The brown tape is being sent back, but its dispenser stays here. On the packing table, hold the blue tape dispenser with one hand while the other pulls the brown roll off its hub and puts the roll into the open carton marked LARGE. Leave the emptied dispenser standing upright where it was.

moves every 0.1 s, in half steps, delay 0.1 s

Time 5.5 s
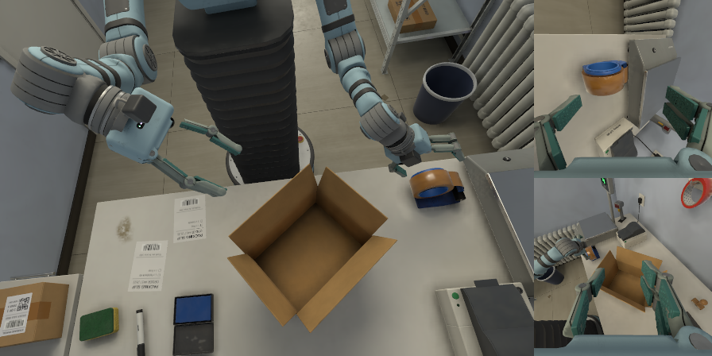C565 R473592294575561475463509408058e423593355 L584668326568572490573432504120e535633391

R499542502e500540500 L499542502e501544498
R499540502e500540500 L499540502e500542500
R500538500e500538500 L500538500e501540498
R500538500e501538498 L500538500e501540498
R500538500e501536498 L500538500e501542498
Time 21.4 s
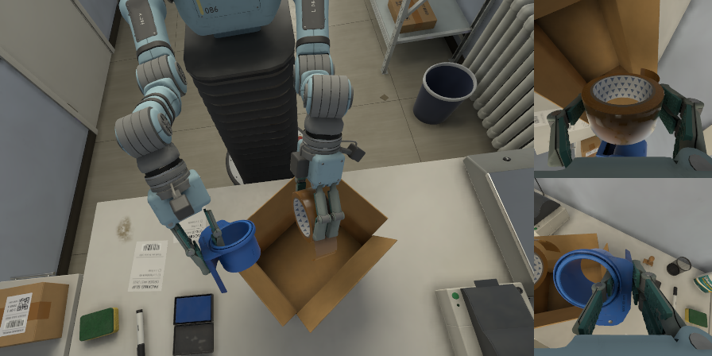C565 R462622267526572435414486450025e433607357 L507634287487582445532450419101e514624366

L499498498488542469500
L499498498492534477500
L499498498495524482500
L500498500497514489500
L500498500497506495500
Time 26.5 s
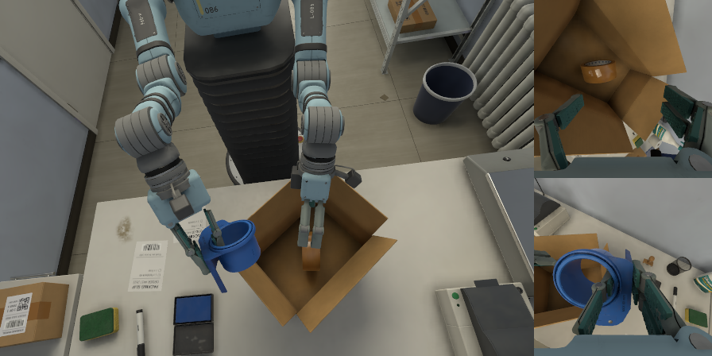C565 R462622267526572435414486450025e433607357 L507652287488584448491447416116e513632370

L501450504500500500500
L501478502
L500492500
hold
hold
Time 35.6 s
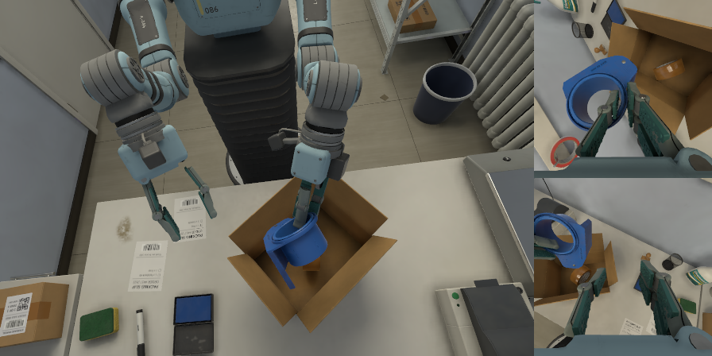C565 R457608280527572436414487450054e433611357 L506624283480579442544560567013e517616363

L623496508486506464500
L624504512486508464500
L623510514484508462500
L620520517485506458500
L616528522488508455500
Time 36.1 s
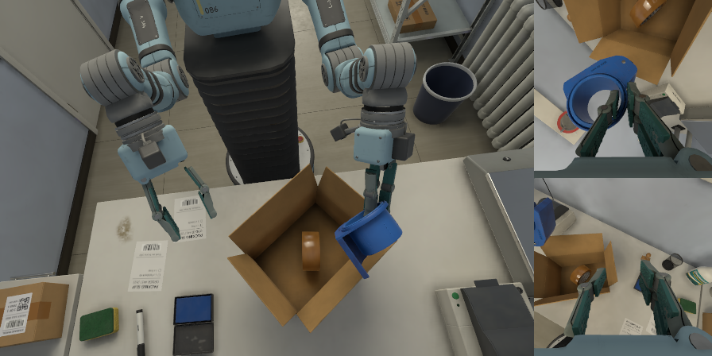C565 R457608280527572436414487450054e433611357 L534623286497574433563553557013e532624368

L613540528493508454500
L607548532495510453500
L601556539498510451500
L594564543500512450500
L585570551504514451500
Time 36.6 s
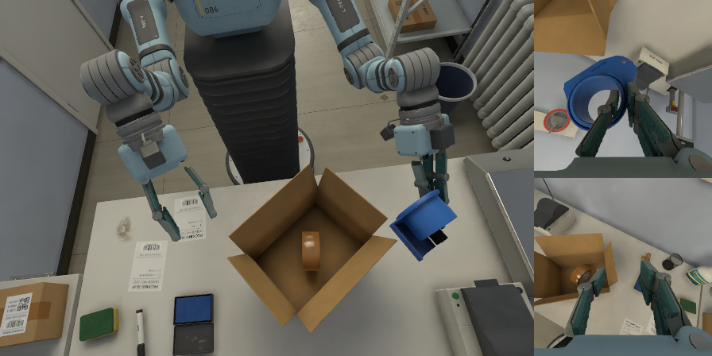C565 R457608280527572436414487450054e433611357 L566634294522565427585524546013e548636381

L577574556511514451500
L569576562514514452500
L562580565516516453500
L558582570521518452500
L555580573523518452500
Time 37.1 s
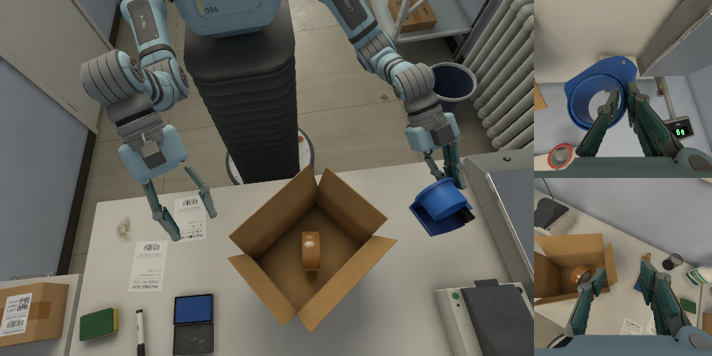C565 R457608280527572436414487450054e433610357 L585654309538558428592481533013e560647404

L554578577523520452500
L552578576522520454500
L541578565518518461500
L528578546515514471500
L515572525509508484500
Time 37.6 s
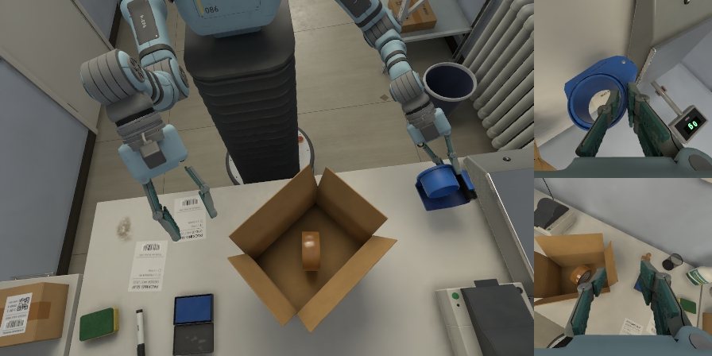C565 R457608280527572436414487450054e433610357 L597672326548554431582444512013e567648427

L503558509504502495500
L498546501
L496534499
L498516499
hold
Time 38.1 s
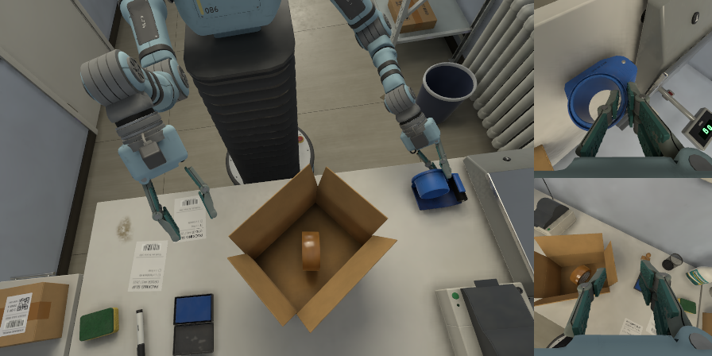C565 R457608280527572436414487450054e433611357 L600689330550552431576435505013e562652429

hold
hold
L500502500500500500523
hold
hold
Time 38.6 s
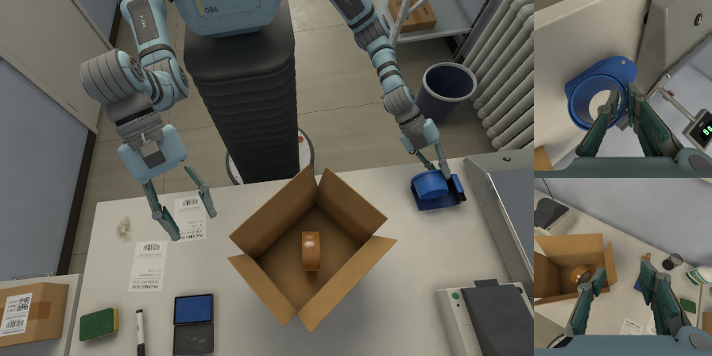C565 R457608280527572436414487450054e433611357 L600689330549552431576435505015e562652429

hold
hold
hold
L498498501
L493492510
L485484523
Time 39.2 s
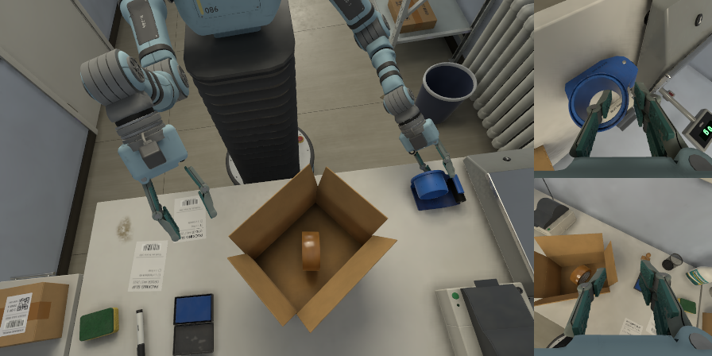C565 R457608280527572436414487450054e433611357 L600690330549552431576435505036e562653429

L478472539
L475462555500498500500
L482456574501496498500
L491454585499494498500
L497458580499496498500
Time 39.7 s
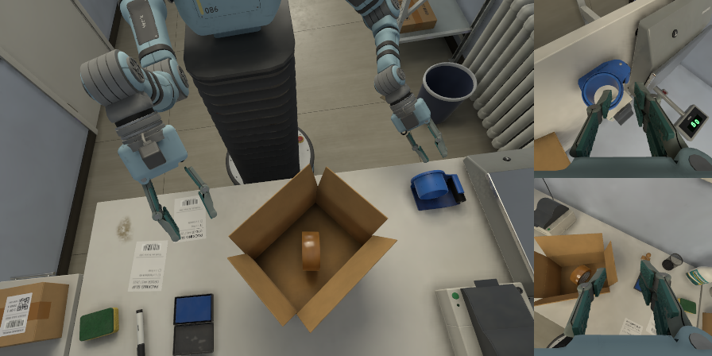C565 R457608280527572436414487450054e433610357 L595681344551552432575435507036e569646441

L498464568499496498500
L500474548
L500482534501496498500
L499490516
L500496506
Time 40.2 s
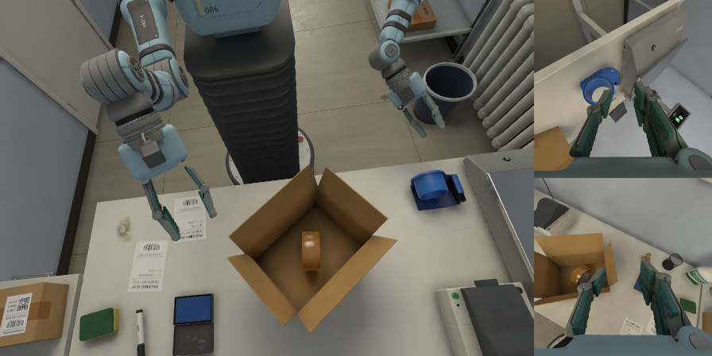C565 R457608280527572436414487450054e433610357 L594674358553551432574434509036e583623449

hold
hold
hold
hold
hold
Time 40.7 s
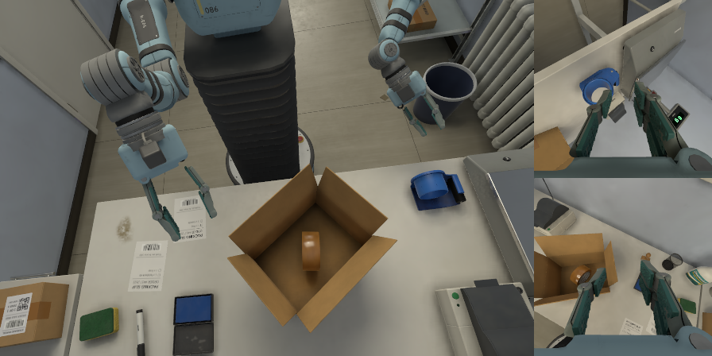C565 R457608280527572436414487450054e433611357 L594673358554551433574433509036e584622449

hold
hold
hold
hold
hold
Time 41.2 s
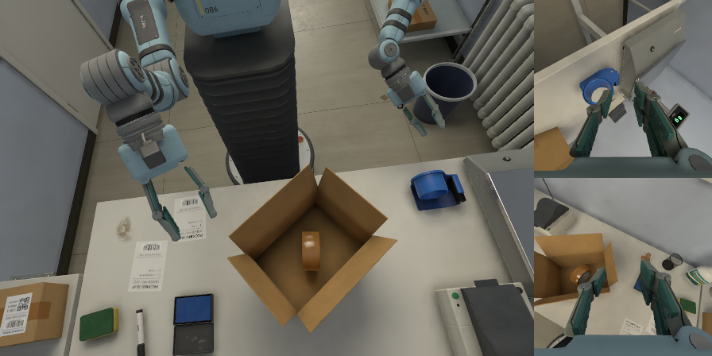C565 R457608280527572436414487450054e433611357 L594673358554551433574433509036e584622449

done
